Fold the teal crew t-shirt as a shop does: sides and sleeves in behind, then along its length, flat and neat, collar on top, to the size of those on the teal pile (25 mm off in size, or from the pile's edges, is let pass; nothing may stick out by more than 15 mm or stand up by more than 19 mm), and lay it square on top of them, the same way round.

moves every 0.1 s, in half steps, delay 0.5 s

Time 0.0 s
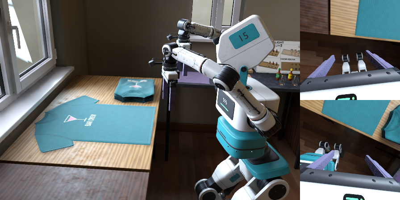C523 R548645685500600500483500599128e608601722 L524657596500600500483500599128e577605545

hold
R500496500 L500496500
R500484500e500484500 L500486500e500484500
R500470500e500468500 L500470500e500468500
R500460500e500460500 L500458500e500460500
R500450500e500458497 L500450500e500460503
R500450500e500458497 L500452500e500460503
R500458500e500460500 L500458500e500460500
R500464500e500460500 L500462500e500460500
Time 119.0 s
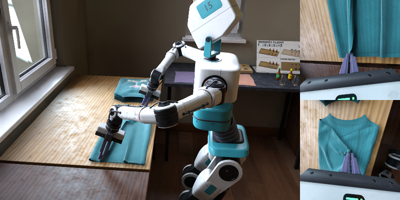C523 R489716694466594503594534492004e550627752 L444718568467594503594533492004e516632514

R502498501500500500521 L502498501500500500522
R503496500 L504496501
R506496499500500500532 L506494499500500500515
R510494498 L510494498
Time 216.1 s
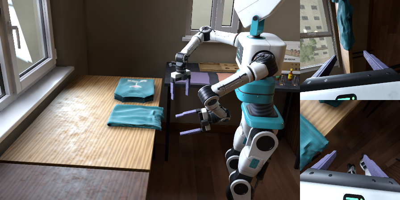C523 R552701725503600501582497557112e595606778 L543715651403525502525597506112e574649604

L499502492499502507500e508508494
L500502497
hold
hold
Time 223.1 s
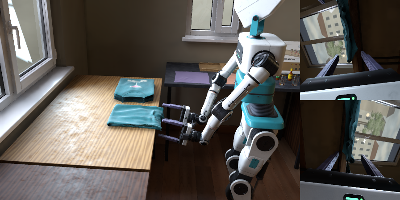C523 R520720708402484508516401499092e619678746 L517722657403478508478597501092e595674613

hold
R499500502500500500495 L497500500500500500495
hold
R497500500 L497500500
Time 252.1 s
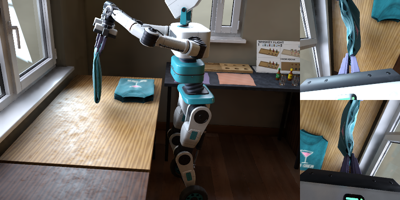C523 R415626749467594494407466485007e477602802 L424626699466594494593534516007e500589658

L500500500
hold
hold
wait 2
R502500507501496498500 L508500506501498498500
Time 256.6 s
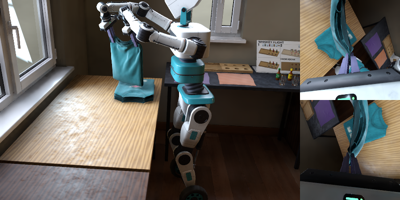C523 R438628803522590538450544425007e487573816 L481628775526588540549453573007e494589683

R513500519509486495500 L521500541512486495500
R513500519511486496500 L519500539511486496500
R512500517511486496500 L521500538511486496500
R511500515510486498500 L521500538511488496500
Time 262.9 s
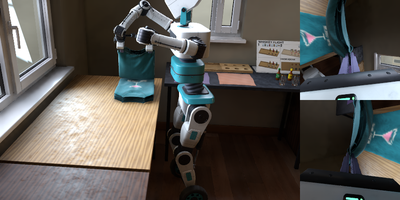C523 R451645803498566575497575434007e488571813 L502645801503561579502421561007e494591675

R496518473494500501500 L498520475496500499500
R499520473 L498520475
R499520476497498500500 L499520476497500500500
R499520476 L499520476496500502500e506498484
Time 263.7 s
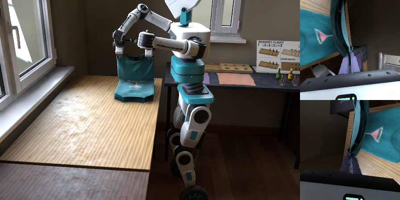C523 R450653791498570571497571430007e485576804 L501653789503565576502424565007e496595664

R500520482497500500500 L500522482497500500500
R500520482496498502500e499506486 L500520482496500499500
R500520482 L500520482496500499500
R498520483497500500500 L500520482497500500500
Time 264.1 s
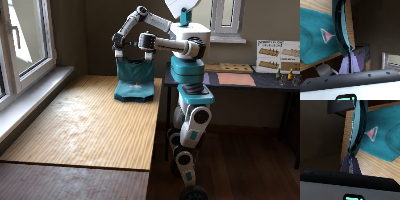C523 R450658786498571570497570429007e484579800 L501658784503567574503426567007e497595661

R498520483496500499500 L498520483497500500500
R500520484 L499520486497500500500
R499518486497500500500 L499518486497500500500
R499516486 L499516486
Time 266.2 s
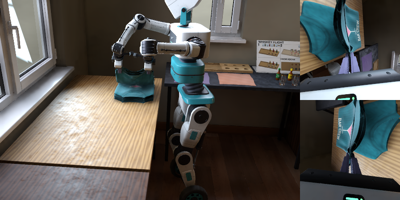C523 R450674772497577564497564423007e481591790 L500674770503572569504430572007e499602652

R497514487 L499516489498498499500
R499520489498500499500 L499520489
R500522487 L500520487497500500500
R500522487 L499522486
R500524487497498500500 L499524486
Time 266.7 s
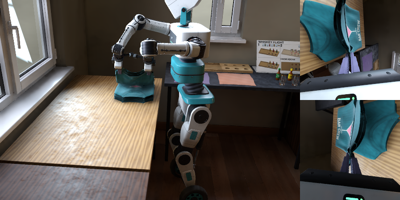C523 R450676771497577564497564423007e481591789 L500676769503572570504430572007e500602651

R499526486 L499526486
R499526486 L499528486497500500500
R500528484497500500500 L499528486
R499528486e497532495 L500528487497500500500
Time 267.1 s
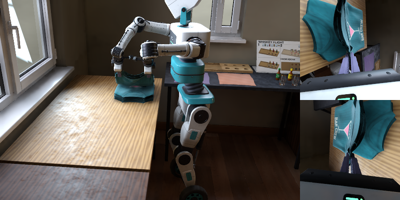C523 R449680768498577564497564423007e481595786 L500680766503573569503431573007e500605650

R500530487 L500530487
R499530489497500500500 L497530487e501512498
R499528489 L499528486498498499500
R499530489e501532493 L500528487
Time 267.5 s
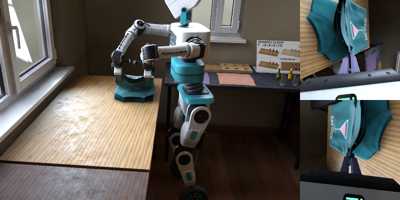C523 R449686765498578563497563422007e481599783 L500686763503573568504432573007e501608648

R499528489e501538493 L500528490e501510498
R500528490e504532493 L499528492e500514500
R501526493 L499526492e503518497
R499522494 L501522493
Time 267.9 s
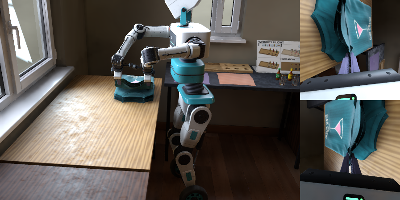C523 R449693763498579562497562421007e481606781 L500693761503574567504433574007e502611647

R499520494 L501520496
R499522494 L500522497
R498520496e503524497 L498520496
R500518497e502520501 L498518496
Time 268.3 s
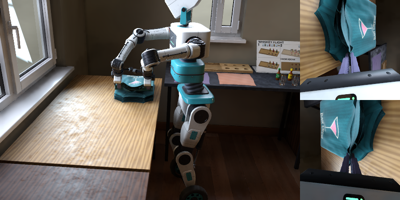C523 R449699760498579562497561421007e482613779 L500699758503574567503433574007e502614647

Re499512504 L498514499497500500500
hold
hold
hold
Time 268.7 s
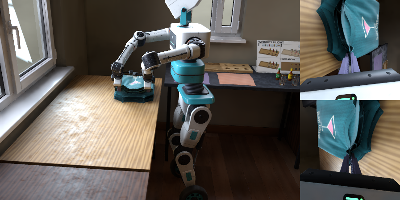C523 R449703759498578562497562421007e483617777 L500703757503574567503433574008e503618646

hold
hold
R499504502497500500503 L498504499497500500510
R500500503497500500507 L500500500497500500506
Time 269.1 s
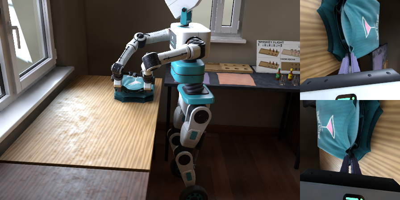C523 R449704759497578563496563422007e483620777 L500704757503573568503432573008e503618646

R500498503 L499500502
R500496503496500499512 L499498502496500499512
R499494504498500499500 L499496504
R499494504500500500507 L501494506500500500510
R501496506 L499494504
R501496506500500500507 L501494506500500500519
R501494506 L499494507
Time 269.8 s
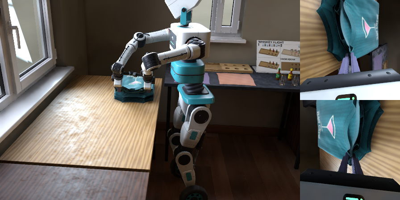C523 R449704760497578562496562422014e483619778 L500704757502574568503432574016e503618646

R501494506500500500503 L501496506500500500503
R499496504 L500496503
R500498503 L500496503
L500498500
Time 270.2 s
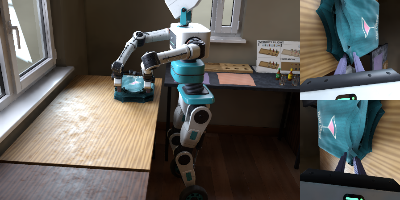C523 R449702761497579562497562421026e482618780 L500703758503574567503433574027e502618647

R498500499498500499500 L500500497
R499500494497500500500 L499500494497500500500
R499500492496500502500 L499500492494500501500
R499500489494500501500 L499500489
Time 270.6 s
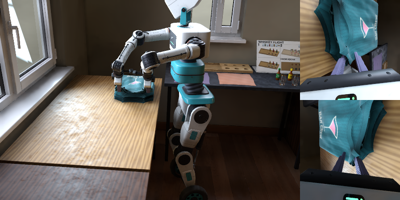C523 R449701762497579562497562421036e481617781 L500701759503574567503433574036e502617647

R500500487496500499500 L500500487494502501500
R500500487496500499500 L500500487
R500500487494500501500 L500500487494500501500
R499500486494500501500 L499500486494500501500
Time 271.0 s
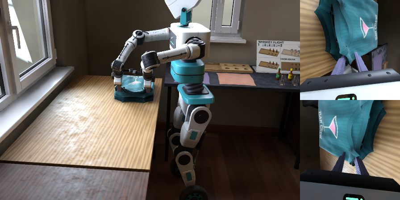C523 R449701761497579561497561421036e481616782 L500701759503575566503434575036e502617647

R499500486494500501503 L499500486494500501503
R499502486493500499500 L499502486493500499500
R499500486492500501500 L500500487493500499500
R500498487493500502500 L500498487492500501500
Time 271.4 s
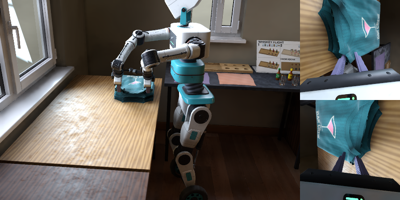C523 R449701759497582558497558418036e481616782 L500701756503577563504437577036e502615647

R500498484494500501500 L500498484492500501500e498482506
R500498484493500499500 L499498486494500501500
R500498484492500501500 L499498486494500501500
R499498486492500501500 L499498486493500499500
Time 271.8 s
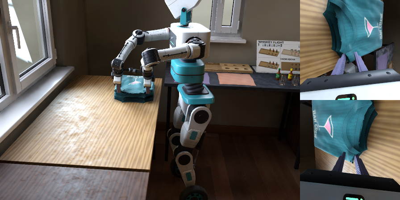C523 R449701755497584554497554416036e481616782 L500701753503580559504440580036e502613646

R499496489494500501504 L500496487493500499504
R499494492496500499500 L499492489494500501500
R499490492496500499506 L499490492497500500510
R499484492 L501484493497500500500
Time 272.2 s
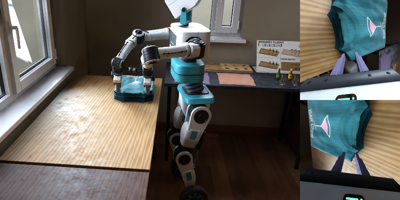C523 R449701752497587549496549413039e481615783 L499701750502583555504445583039e502609646

R501478493497500500509e497480503 L499478494494500501509
R501474496496500502500e498476509 L499474494
R498472499497500500509e498480509 L501472498497500500509
R500472500497500500500e496482507 L500470500
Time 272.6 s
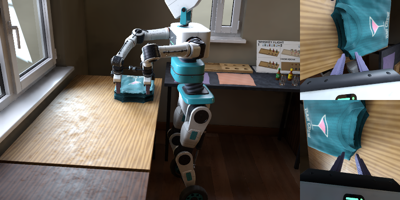C523 R449700750497589545496545411043e480614784 L499700747502586551504449586044e502607646

R500470500497500500508e497482510 L500468500498500499508
R500468503e498480509 L500468503
R502468504498500499507 L500470503499500502507
R501470506 L499470504
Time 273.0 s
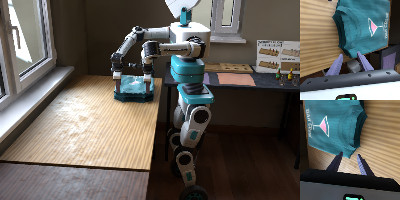C523 R449695748496590542496542409058e480610785 L499695746502587548504451587058e503602646

R501472506500500500507 L501470506500500500507
R499470504 L501470506
R501470506501500498508 L501470506500500500508e504478501
R501468506 L501468506e505478504
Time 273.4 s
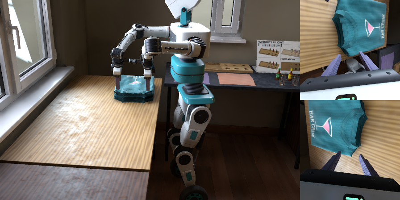C523 R449688748496591541496541409075e479606787 L499688746502588547504453588075e504598645

R501468506500502500507 L501468506500502500507e505482504
R501468508 L501468506
R499466507500500500508 L499466507501500498508
R501466506 L499466507
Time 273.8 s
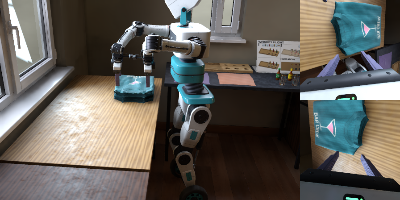C523 R449682749496591540496540408089e479602790 L499681747501588547504453588089e505594645

R501466508500500500508 L501464508500500500508
R501466508 L502464507
R499466507e505476504 L501466508
R500478503 L499480504
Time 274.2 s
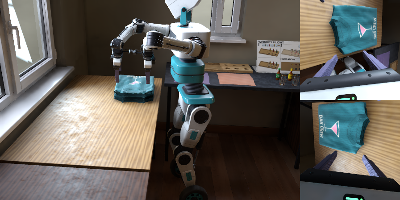C523 R449674751497591540496540409104e479598792 L499674748502588547505453588104e506590646

hold
hold
L500500500
R500502503500500500494
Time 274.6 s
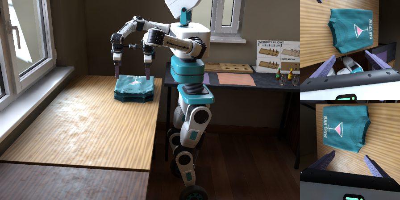C523 R449667752496592540496540408120e480594794 L500666750502588547504453588120e507586646

R497502513
R495502525497500500488
R493502533494500501500
R493502536493500499482
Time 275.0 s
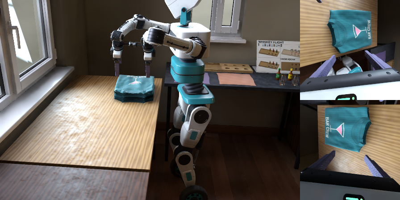C523 R449664753497591540496540408120e480591794 L499663750502588547504453588120e508585646

R495504537494500498500
R495508540493500499494
R493512543491500498500
R493512546491500498494e504500555
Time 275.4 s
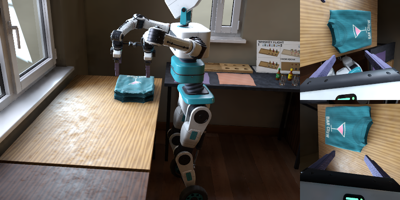C523 R448664756496592539496539408114e480591797 L500663750502588547504453588120e508585646

R494514545491500498500e507500555
R494516545490500500500e507508558
R494522545490500500500e510508557
R494524545490500500500e509512552
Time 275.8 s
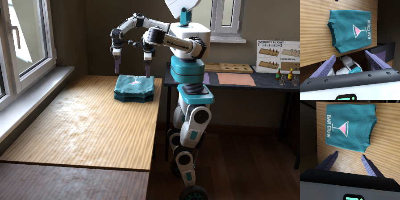C523 R447666765497594533496533406096e479591809 L500663750502588547504453588120e508585646

R494524542490500500500
R495526540490500500500
R498526537491500498500
R498528534491500498500
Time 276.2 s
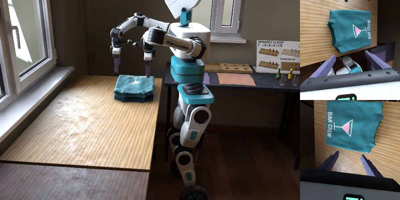C523 R445669775498596526497526404090e480592822 L500663750502588547504453588120e508586646

R496528533490500500500
R499528533490500500500
R500528528490500500500
R499526523490500500500
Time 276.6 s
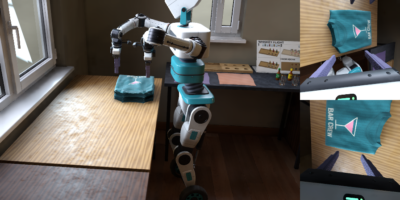C523 R444675785498598519497519402090e483595834 L500663750502588547504453588120e508585646

R501526521493500499500
R500528518493500499500
R500530516493500499500e510508516
R501530514493500499500e510508516
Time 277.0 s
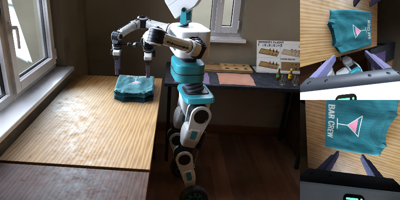C523 R444681792499599511497511401090e486600844 L500663750502588547504453588120e508585646

R501526511494500501500
R501524508496500499500
R500518503
R500512500
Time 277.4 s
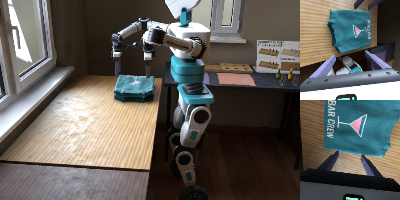C523 R444688796500600505497505400090e490604850 L500663750502588547504453588120e508585646

R500512500
R500514500
R500518500
R500518500
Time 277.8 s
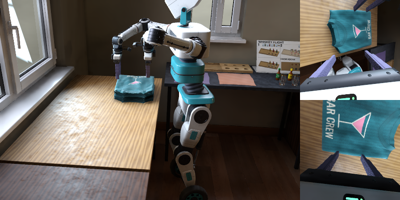C523 R444693799500600501497501400090e491606853 L500663750502588547504453588120e508585646

R499518502
R499518502
R500518500
R501516498
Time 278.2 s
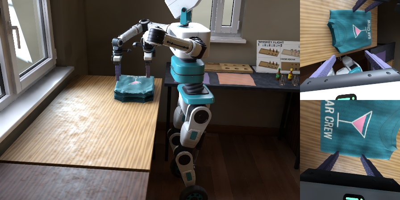C523 R444696799500600501497501400090e491608853 L500663750502588547504453588120e508585646

R501512498
R500510500
hold
hold
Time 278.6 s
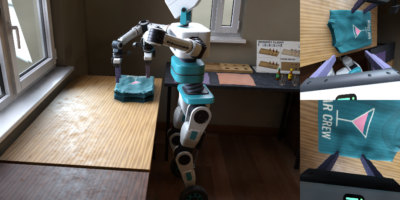C523 R444700799500600501497501400090e491609852 L500663750502588547504453588120e508585646

R500502500
R500500500
R500496500
R500488500
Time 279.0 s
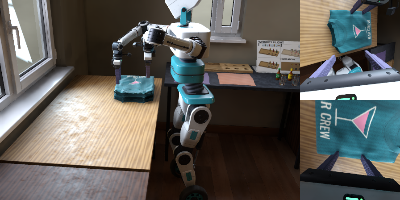C523 R444703799500600501497501400090e490611852 L500663750502588547504453588120e508585646

R500478500
R500472500
R499468504
R501466511
R501470524e514480517
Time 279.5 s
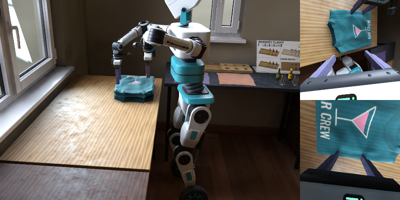C523 R444702799500600501497501400090e490611852 L500663750502588547504453588120e508585646

R502476535
R502486541
R501498543
R499504533
